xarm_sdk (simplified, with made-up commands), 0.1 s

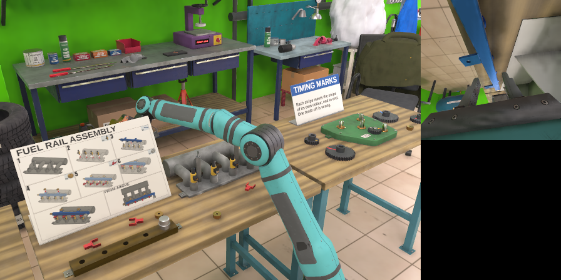R 890 328 82, -5 60 -80, -100 -8 0, 49. Base. Camera -399 882 816, 71 -55 -44, -62 -78 -2
arm.set_servo_cartesian([890.0, 327.6, 82.0, 180.0, 37.1, -85.4])
arm.set_gripper_position(377)
base.move(0.0, 0.0, 0.0)

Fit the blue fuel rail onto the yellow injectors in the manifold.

arm.set_servo_cartesian([889.4, 344.7, 57.2, 180.0, 37.1, -85.4])
base.move(0.1, 0.2, 0.0)
